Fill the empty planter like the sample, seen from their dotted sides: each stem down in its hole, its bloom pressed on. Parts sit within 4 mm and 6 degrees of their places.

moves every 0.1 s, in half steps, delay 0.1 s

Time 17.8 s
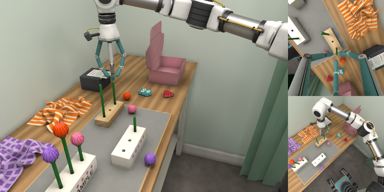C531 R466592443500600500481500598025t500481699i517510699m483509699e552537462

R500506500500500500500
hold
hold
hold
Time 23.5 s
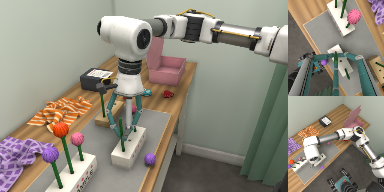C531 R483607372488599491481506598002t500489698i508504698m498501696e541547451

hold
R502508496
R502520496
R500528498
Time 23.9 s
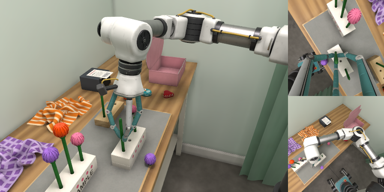C531 R483608372488599491481506598001t500489698i508505698m498501696e541547451

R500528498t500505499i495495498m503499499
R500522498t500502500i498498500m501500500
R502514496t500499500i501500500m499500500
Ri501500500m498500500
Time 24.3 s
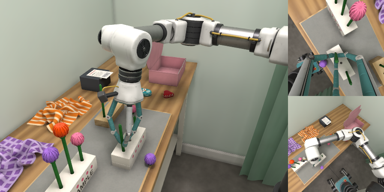C531 R483613372488599491481506598003t500489699i508505699m498502697e541550451

R502500498t500498500i501501500m498501500
Rt500499500
hold
Ri501500500m499501500
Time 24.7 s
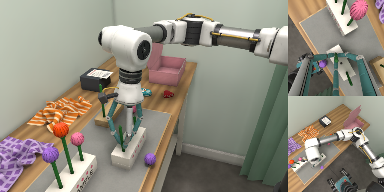C531 R483613372488599491481506598006t500487699i509506699m496502697e541550451

R500496498i502501500m494503501
R500480498t500499500i503501500m493504502
R500460498
R502430496t500499501m497502502
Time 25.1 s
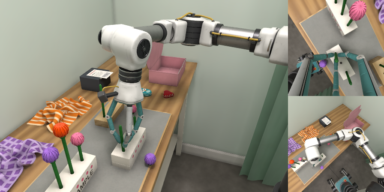C531 R482610372488599491481506598013t500486699i512507699m489506698e541549451

R502406496t500496501i504502501m495503501
R502388496t500495501m495503501
R498384502t500497500m497502500
R486396525502500498500t500498500i502501500m498501500
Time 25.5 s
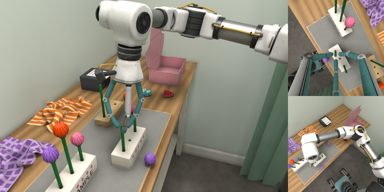C531 R483595372488599491481506598022t500482700i515509700m485509699e541542450

R472418554504500496500
R458444581506500494500
R451464596505500492500
R447476604507500491500
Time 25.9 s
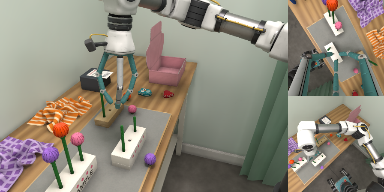C531 R477582382491599493481505598025t500481700i517509700m484509699e542534450

R447486604507500491500
R447492606507500491500
R447498604508500493500
R449504598508500493500
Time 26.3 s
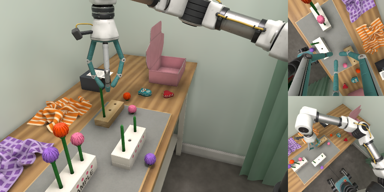C531 R468579402497600497481503598025t500481700i517509700m484509699e543532450

R454508589
R463512571506500498500
R474516554
R484518533
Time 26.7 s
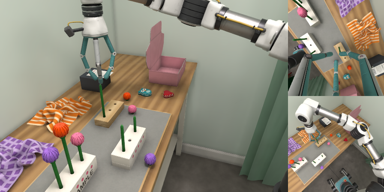C531 R460581418500600500481500598025t500481700i517510700m484509699e541531447

R491516519
R496510506
R498506500
hold
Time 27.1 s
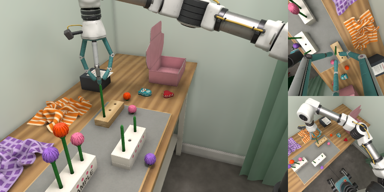C531 R458584422500600500481500598025t500481700i517510700m484509699e541532447

hold
hold
R502518496t500503500i497498500m502499500
R502540496t500503499i496498499m504498499
R502572496t500508498i491495497m509495497
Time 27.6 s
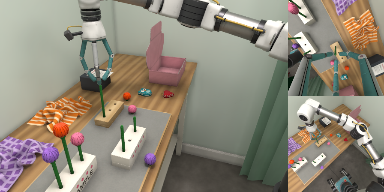C531 R458586421500600500481499598022t500482700i515509700m484509699e541534448

R502594498t500501500i499499500m501500500
R502602498t500504499i495497499m504498499
R502596496t500499501i502501502m498501502
R502580496t500502500i498499500m502499500
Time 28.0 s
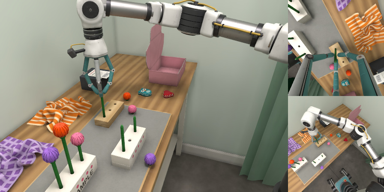C531 R458601422500600501481499598013t500486699i511506699m489507698e541541450

R502564496t500505499i493496498m507496498
R502546498t500503501i497498501m503498501
R502530498t500503501i498499501
R502516498t500502499i498499499m501499499
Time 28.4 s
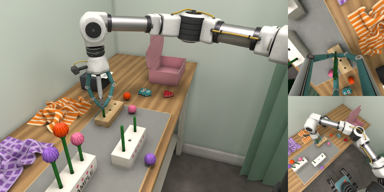C531 R458613421500600500481499598006t500489699i507504698m492505698e542547452

Rt500506496i491495495m509494495
Rt500509495i486492493m514491492
Rt500509497i488493495m513492495
hold
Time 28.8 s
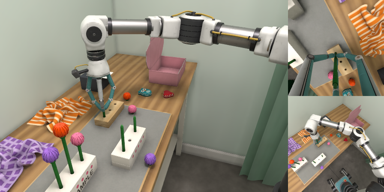C531 R458615421500600500481499598004t500490698i506503698m492504698e542549452

R502496496m512493495
R502482496
R502462496
R502430496
R505406492
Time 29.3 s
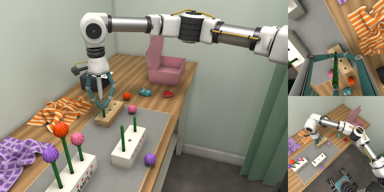C531 R458612421500600500481500598004t500490698i506503698m493504698e542547452

R522406468
R544424439
R562448413
R569466403
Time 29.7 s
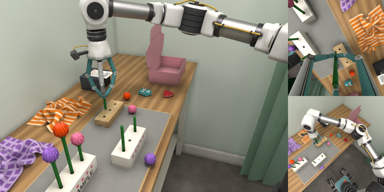C531 R463597415499600500481499598004t500490698i506503698m493504698e542540452

R573480399502502498500
R573490397
R571498399
R566504407500500500500
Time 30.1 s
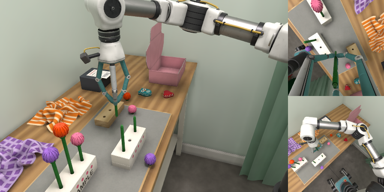C531 R475594397499600502482498598004t500490698i506503698m493504698e543538452

R555512424
R542516441
R527518460
R516518475
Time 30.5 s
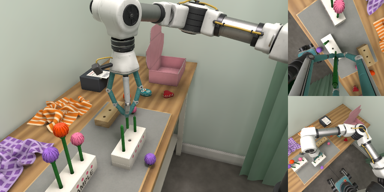C531 R485596385499600502482498598004t500490698i506503698m493504698e542539450

R509514487
R504510494
hold
hold
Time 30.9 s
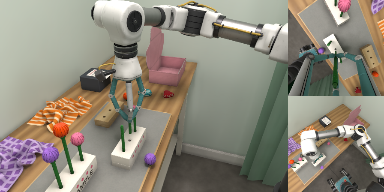C531 R486599383499600502482498598004t500490698i506503698m493504698e541541450

hold
R500508496498500500500
R496518496
R496524496498500500500
R498524496
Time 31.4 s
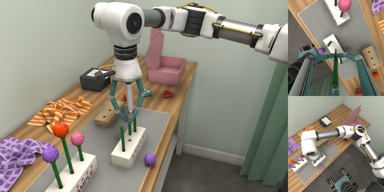C531 R486600383500600501482499598004t500490698i506503698m493504698e541542450

R500522496
R500520498
R500518498
R502514498t500508497i488494495m513492494
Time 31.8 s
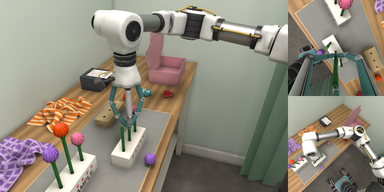C531 R485605382500600500482500598004t500490698i506503698m493504698e541544450

R502508496
hold
hold
hold
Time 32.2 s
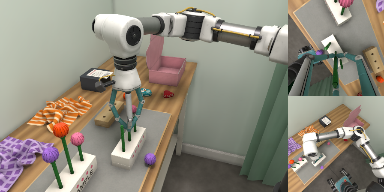C531 R485607382499600500482500598004t500490698i506504698m493504698e541545451

R502510498
R502522498
R502530498
R500528498t500506498i491496496m509494496
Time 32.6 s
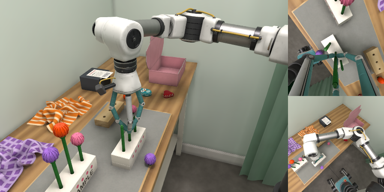C531 R485609382500600500482500598004t500490698i506504698m493504698e541546451

R500520498t500502500i497499499m503498499
R500512498t500499500i501500500m499500500
Rt500499500i501501500m499501500
Rt500498500i501501500m499501500
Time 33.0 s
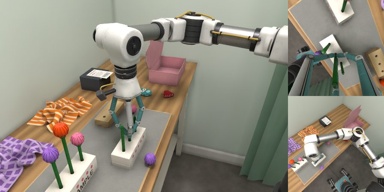C531 R485613382499600500482500598007t500489698i508504698m491505698e541549451

Rt500499500
hold
Ri503501500m499501500
R502496498t500499501i504502501m498501501
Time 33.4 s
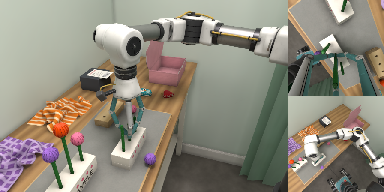C531 R485613382499600500482500598008t500488698i508505698m491506698e541549451

R502480498t500498501m497501501
R500456498
R500422496i501501500m498501500
R500396496t500499500
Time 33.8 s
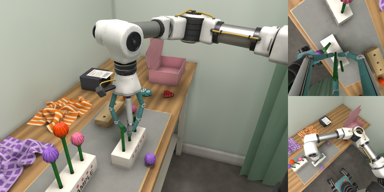C531 R485609382499600500482500598014t500486699i512507699m488507699e541547451

R502380496e501430488
R502374498t500496500i503502500m497502500e509410489
R502376506500500502500t500491500i508504500m493504500e516408493
R507392518502500504500t500487500i512507500m489506500e526412502
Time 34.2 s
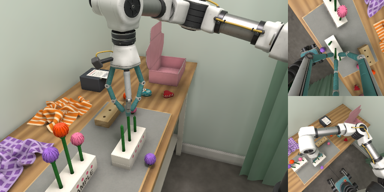C531 R485588383499600500482500598020t500483699i514508699m486508699e542535449

R514444551505500512500e547440537
R522502581507498520500e565478572
R527548602510498527500e579514595
R526566606510498531500e587534600
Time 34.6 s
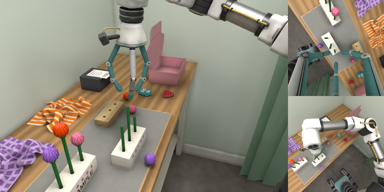C531 R487580393491600503481495598043t500472699i525514699m476514699e549523455

R525570600513498535500e593540596
R527576594513496537500e595558590
R525580592513496535500
R523582593512498533500
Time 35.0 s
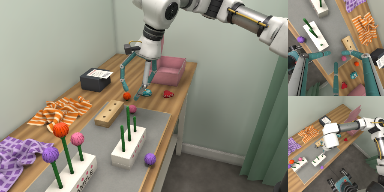C531 R490593412469595510482484597044t500472699i525515699m476514699e565530472

R518582589512498531500
R516578579510498525500
R511570563507498518500
R505556548505500510500
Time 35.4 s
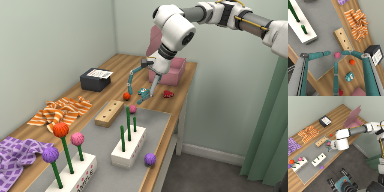C531 R492608428452587515484475596044t500472699i525515699m476514699e582541484

R500540530
R497528518
R497516508
R498508502
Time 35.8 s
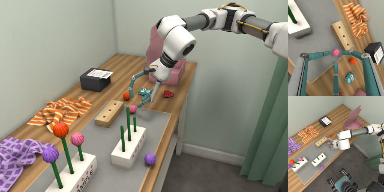C531 R491615434450585516485474595044t500472699i525515699m476514699e588546487

R500502498
hold
hold
R494510500t500502500i498499500m502499500
R488524503i497498500m503498500
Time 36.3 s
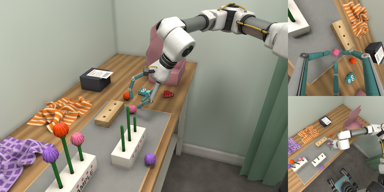C531 R491616435450585516485473595044t500472699i525515699m476514699e589547487

R482534503t500507498i492495498m509495498
R480536503t500501500i500499500m501500500
R482534503i501501501m498501501
R486528503
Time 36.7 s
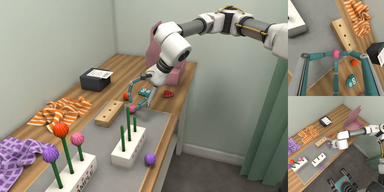C531 R488621435450585516485474595031t500477698i519511698m482510698e587549486

R490520501
R492512501
hold
hold
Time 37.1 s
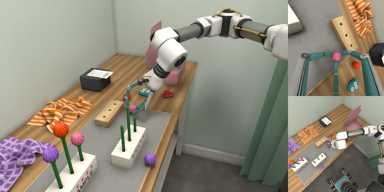C531 R486626436450585516485474595038t500474699i522513700m478512700e586552486

hold
Rt500504500i496497500m505497500
hold
Rt500504500i495497500m505497500
Rt500504500i495497500m505497500
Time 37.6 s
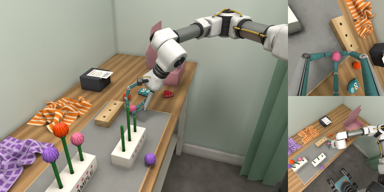C531 R486626436450585516485474595031t500478699i519511700m481510700e586552486

Rt500504501i499500500m501500500
Rt500502499i496498498m504498498
Rt500505498i490494496m509495496
Rt500505497m511494496
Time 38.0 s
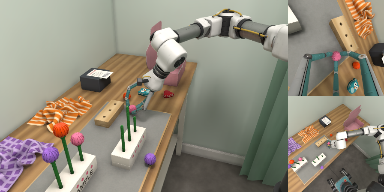C531 R486626436450585516485474595028t500480700i518511700m483510700e586552486

Rt500506498m509495497
hold
hold
R502480496e506486502
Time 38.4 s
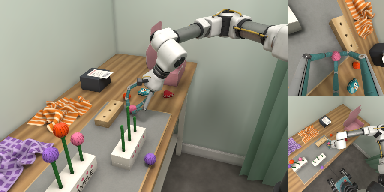C531 R486626436450585516485474595026t500480699i518510699m484509699e586552486

R502458494t500509498i487493496m513493496
R508430477500494500500t500510497i486492495m514493495
R517416457500488500500
R524410436500480500500i486492495
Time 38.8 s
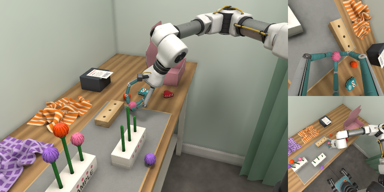C531 R486620435450585515484473595026t500480699i517510699m484509699e586548486

R530414420500474500500
R532420408500472500500m514492495
R533426403500470500500
R529436402500474498500e475462486
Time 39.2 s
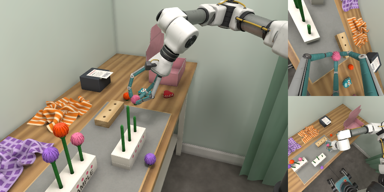C531 R492603420448585507469473591025t500480698i517510699m484509699e584540484

R523444404500478498500t500507498i488493496m512494496
R516460415500484498500t500506499i490495497m510495497
R509474429500490500500
R502488450
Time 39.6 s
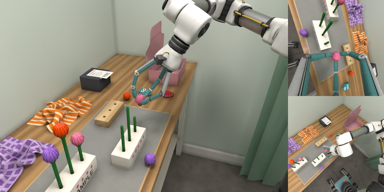C531 R495595406448585501458473587026t500480699i517510699m484509699e578535481

R498498466
R497502480500498500500
R497502488
hold
